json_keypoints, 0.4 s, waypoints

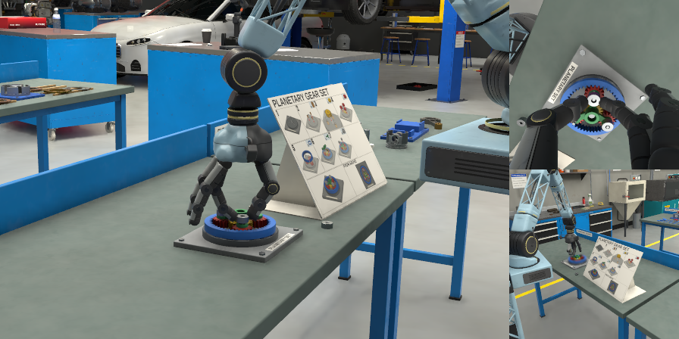R 484 363 937, 0 -2 -100, 73 68 -1, 18, tips 0 -22 175, 30 96 176, 0 19 178, -30 96 176. Camera -345 1546 1351, 55 -81 -22, -82 -57 3
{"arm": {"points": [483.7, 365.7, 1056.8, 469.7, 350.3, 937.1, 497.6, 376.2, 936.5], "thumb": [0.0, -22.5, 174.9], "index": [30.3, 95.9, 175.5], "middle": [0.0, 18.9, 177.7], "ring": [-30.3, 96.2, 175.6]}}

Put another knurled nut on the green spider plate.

{"arm": {"points": [483.1, 364.4, 1054.8, 470.1, 362.0, 934.9, 493.9, 362.4, 934.7], "thumb": [0.0, -12.4, 171.8], "index": [30.3, 95.4, 175.9], "middle": [0.0, 0.8, 170.7], "ring": [-30.3, 95.2, 176.4]}}
